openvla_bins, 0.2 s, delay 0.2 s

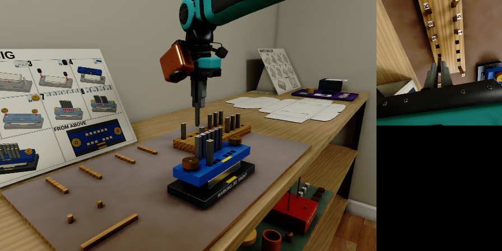R 28 -62 706, 0 96 28, 78 17 -60, 9. Camera 258, -1 -96 -28

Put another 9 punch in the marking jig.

131 126 95 128 128 128 0
